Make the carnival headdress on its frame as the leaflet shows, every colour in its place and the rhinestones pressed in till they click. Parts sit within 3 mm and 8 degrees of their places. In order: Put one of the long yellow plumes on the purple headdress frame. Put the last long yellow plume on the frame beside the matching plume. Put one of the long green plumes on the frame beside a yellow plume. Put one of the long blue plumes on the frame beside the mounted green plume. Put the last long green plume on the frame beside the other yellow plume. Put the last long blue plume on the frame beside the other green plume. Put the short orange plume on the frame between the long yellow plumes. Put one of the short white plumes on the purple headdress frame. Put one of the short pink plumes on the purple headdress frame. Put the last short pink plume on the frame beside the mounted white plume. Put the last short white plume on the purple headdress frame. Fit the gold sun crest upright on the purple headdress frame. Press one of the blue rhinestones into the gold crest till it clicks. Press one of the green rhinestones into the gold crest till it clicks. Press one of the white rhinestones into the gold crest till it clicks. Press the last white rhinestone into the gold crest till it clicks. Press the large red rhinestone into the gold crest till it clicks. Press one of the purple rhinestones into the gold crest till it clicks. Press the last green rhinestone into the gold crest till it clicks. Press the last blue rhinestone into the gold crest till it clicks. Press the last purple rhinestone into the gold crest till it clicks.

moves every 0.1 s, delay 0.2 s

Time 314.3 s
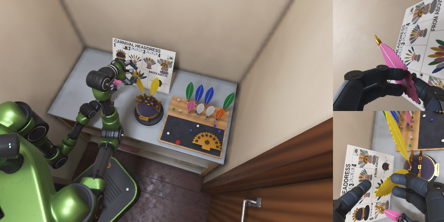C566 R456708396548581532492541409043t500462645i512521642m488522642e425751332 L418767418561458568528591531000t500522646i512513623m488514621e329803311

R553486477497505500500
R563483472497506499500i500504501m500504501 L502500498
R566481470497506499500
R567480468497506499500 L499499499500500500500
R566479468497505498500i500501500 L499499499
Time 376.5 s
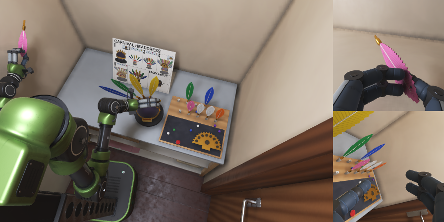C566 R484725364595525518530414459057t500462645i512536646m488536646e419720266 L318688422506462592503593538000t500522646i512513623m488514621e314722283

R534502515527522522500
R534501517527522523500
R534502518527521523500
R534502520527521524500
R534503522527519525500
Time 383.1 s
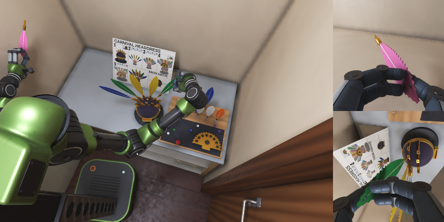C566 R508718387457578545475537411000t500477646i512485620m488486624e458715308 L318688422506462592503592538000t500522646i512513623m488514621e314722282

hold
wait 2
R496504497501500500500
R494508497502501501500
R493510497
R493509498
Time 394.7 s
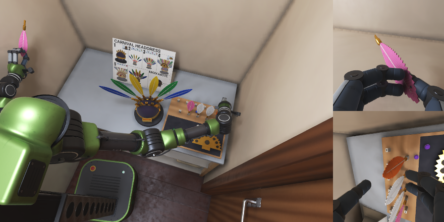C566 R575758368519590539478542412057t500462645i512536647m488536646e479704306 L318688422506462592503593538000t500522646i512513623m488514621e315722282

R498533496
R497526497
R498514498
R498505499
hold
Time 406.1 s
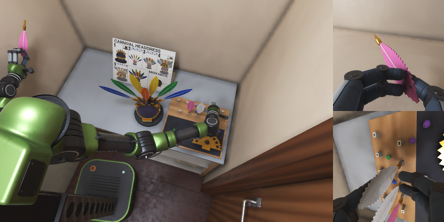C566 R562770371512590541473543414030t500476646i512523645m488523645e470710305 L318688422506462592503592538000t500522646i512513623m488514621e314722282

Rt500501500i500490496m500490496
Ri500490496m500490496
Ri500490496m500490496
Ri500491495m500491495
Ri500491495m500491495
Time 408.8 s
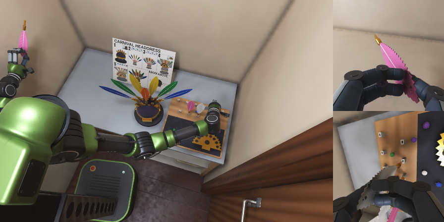C566 R561760370511591541474542413000t500477646i512486623m488485623e468711304 L318688422506462592503593538000t500522646i512513623m488514621e314722282

R433475496504492526500
R427471508505492527500
R426470517506491526500
R431470523507491525500
R437471524506491524500
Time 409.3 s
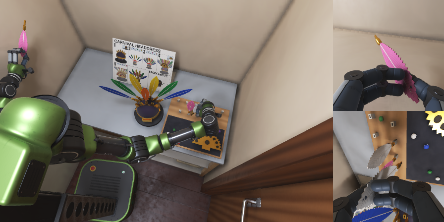C566 R536749369478586545469538413000t500477646i512486623m488485623e460716302 L318688422506462592503592538000t500522646i512513623m488514621e315722282

R447474519505491521500
R457479513503492518500
R470490506502495512500
R480500502
R489505499
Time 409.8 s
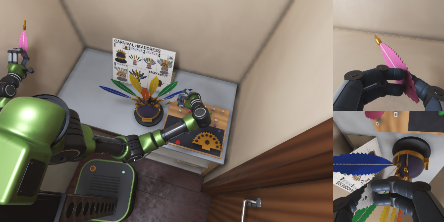C566 R511738378447571546468534411000t500477646i512486623m488485623e456717303 L318688422506462592503593538000t500522646i512513623m488514621e314722282

hold
hold
hold
hold
R496503498500499501500
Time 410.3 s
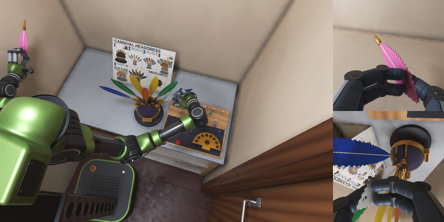C566 R507740378444569546468533411000t500477646i512486623m488485623e454718303 L318688422506462592503593538000t500522646i512513623m488514621e314722282

R493507498
R491510498499499501500
R491509499
R491509499
R490509499
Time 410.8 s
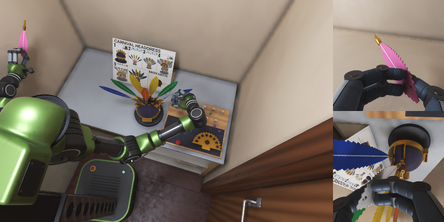C566 R505743378443569545469532411000t500477646i512486623m488485623e453718302 L318688422506462592503592538000t500522646i512513623m488514621e314722282

R490509499
R491509499
R494506499
hold
R498500499
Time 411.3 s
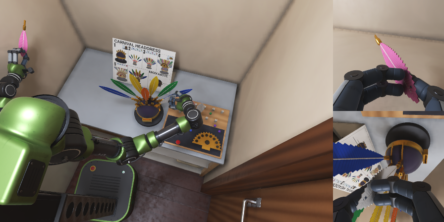C566 R502747378443569545469532411000t500477646i512486623m488485623e450719301 L318688422506462592503592538000t500522646i512513623m488514621e314722282

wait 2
R498500500t500507498i500498499m500498499
R498499501t500501500i500499500m500499500
R499498501t500499500i500501501m500501501
R502496501t500498500i500503501m500503501
R508489501t500497499i500504501m500504501
R516480501t500493499i500516510m500517510
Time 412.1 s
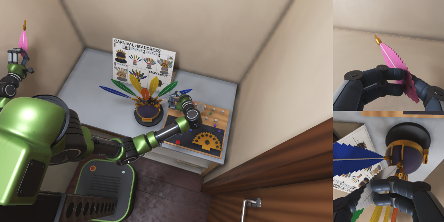C566 R502747378443569545469532411000t500474647i512486624m488486624e450719301 L318688422506462592503593538000t500522646i512513623m488514621e314722282

R522471500t500496499i500523515m500524515
R525467500501500497500t500500499i500527517m500527517
R520468497501497489500t500502500i500522511m500521511
R514471495501494481500t500502500i500517507m500516507
R507471493501492471500i500511504m500511504
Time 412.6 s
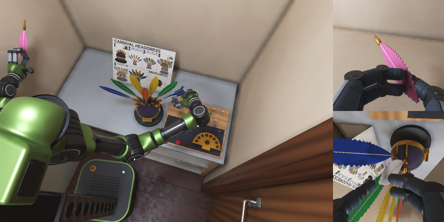C566 R511736379445571545471534410027t500471645i512515642m488515642e458716304 L318688422506462592503592538000t500522646i512513623m488514621e314722282

R502471494502490465500
R499472495502490461500i500504501
R497473497502489460500i500502501m500502501
R496474498502490460500
R494474500502489461500
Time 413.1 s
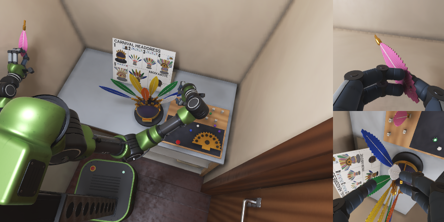C566 R514724376482589541504542409038t500472645i512526646m488526646e454718304 L318688422506462592503592538000t500522646i512513623m488514621e314722282

R492475501501490461500
R491475503501490461500
R490474504501491461500
R489474505501491461500
R488474506500491460500
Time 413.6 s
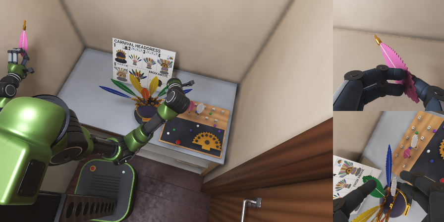C566 R512713378530585543541529414038t500472645i512527647m488527647e443721301 L318688422506462592503592538000t500522646i512513623m488514621e314722282

R487473507500491460500
R486472508499491460500
R485472509499492460500
R483472510498492460500
R482471510497493460500
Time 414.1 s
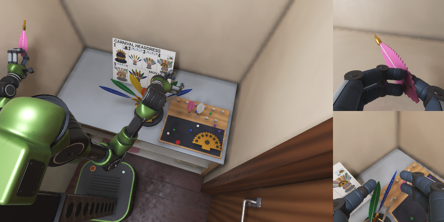C566 R508702381565558549560500420038t500472645i512527647m488527647e432723296 L318688422506462592503592538000t500522646i512513623m488514621e314722282

R481470510497493460500
R480470510496494460500
R479469509496494460500
R477469508496495459500
R476469507496496459500
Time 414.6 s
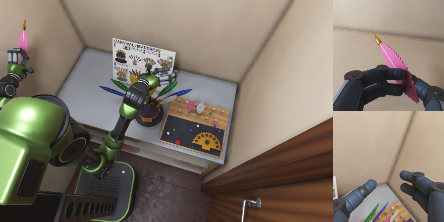C566 R500687387583510555553455428038t500472645i512527647m488527647e422724286 L318688422506462592503593538000t500522646i512513623m488514621e314722283

R475469506496496459500
R474469504495497460500
R473470502496497460500
R471470499496498459500
R471471496497498459500
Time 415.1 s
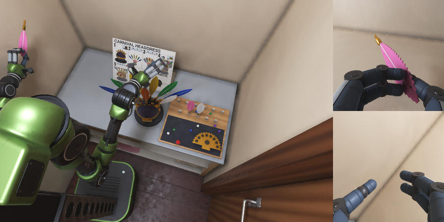C566 R488672390571464561519427435038t500472645i512527647m488527647e418723278 L318688422506462592503592538000t500522646i512513623m488514621e314722283

R471473493498499461500
R473476490499499464500
R476481489500499470500
R482486489501499477500
R489492492501500487500
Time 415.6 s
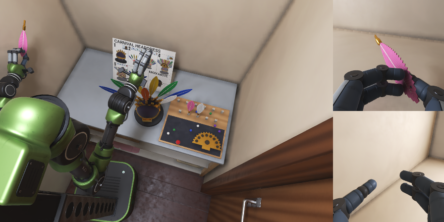C566 R475660387540434564477426437038t500472645i512527647m488527647e415721271 L318688422506462592503592538000t500522646i512513623m488514621e314722283

R495496495501500494500
hold
R500500499
hold
hold
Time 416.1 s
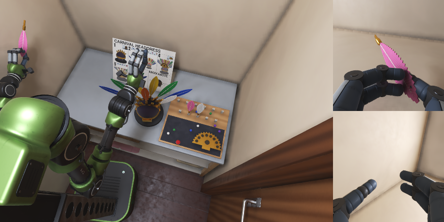C566 R472658386532429563468429437038t500472645i512527647m488527647e414721269 L318688422506462592503592538000t500522646i512513623m488514621e314722283

B499494496
B496484488
B493472480
B491462473
B489453466
B487446461
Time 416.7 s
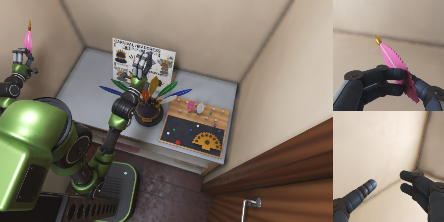C566 R483658379534429562465429438038t500472645i512527647m488527647e423721263 L330689422510462592506593537000t500522646i512513623m488514621e325722281

B485442458
B484440456
B484440455
B485441456
B486445460
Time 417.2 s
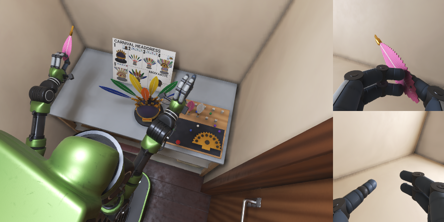C566 R528658347543429556457429444038t500472645i512527647m488527647e450721241 L384688413524462589511593536000t500522646i512513623m488514621e356722275

B488451464
B490459470
B492468477
B495479485
B498491492
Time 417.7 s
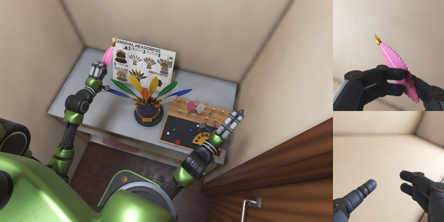C566 R561658315550429550450429450038t500472645i512527647m488527647e466721224 L425688399535462585515592535000t500522646i512513623m488514621e377722268

hold
hold
hold
hold
hold
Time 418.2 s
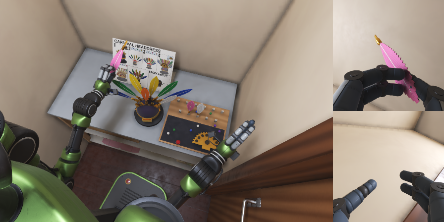C566 R565658309551429548448429452038t500472645i512527647m488527647e470721219 L432689396537462585516593534000t500522646i512513623m488514621e382722266

hold
hold
hold
hold
L502501499501502505500
